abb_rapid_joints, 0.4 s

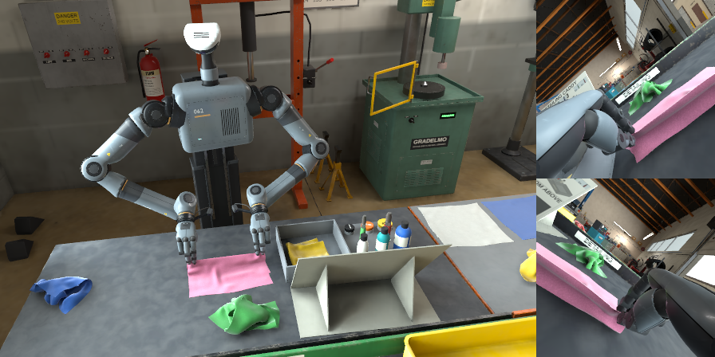R joints 15 62 -79 117 -44 -73 116, 447 -191 869, 49 -9 -87, 85 -15 50, 0, tips 16 37 124, 24 51 125, 6 50 124, -14 43 56. L joints 16 43 -72 107 -46 -56 97, 486 41 872, 50 -9 -86, -85 16 -51, 0, tips 17 -36 125, 24 -51 125, 6 -48 124, -14 -42 56. Torso joints 739. Base. Camera 1518 -219 1782, -83 24 -50, 30 95 -4
T_ROB_R: MoveAbsJ [15.0,62.0,-78.6,116.8,-44.2,-73.4,116.3], vmax, fine, tool0;
T_ROB_R: g_MoveTo 0.0;
T_ROB_R: Set_thumb [15.8,36.9,123.7];
T_ROB_R: Set_index [23.8,51.0,125.0];
T_ROB_R: Set_middle [5.6,50.0,124.1];
T_ROB_R: Set_ring [-13.6,42.9,56.2];
T_ROB_L: MoveAbsJ [16.1,42.5,-71.6,106.8,-45.7,-55.8,97.2], vmax, fine, tool0;
T_ROB_L: g_MoveTo 0.0;
T_ROB_L: Set_thumb [16.5,-35.8,124.6];
T_ROB_L: Set_index [23.8,-50.7,125.0];
T_ROB_L: Set_middle [5.6,-48.2,123.9];
T_ROB_L: Set_ring [-13.5,-42.5,56.3];
Set_torso [738.6];
Set_base [0.0,0.0,0.0];

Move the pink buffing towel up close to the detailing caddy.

T_ROB_R: MoveAbsJ [13.3,60.3,-79.9,113.9,-50.2,-75.0,119.6], vmax, fine, tool0;
T_ROB_R: Set_thumb [20.4,64.4,112.0];
T_ROB_R: Set_index [22.7,35.7,118.3];
T_ROB_R: Set_middle [5.6,39.5,117.8];
T_ROB_R: Set_ring [-13.4,42.5,56.2];
T_ROB_L: MoveAbsJ [13.9,42.5,-72.1,104.5,-53.7,-55.1,103.0], vmax, fine, tool0;
T_ROB_L: Set_thumb [20.8,-66.4,111.6];
T_ROB_L: Set_index [22.9,-35.1,118.8];
T_ROB_L: Set_middle [5.6,-36.6,117.1];
T_ROB_L: Set_ring [-13.3,-41.8,57.0];
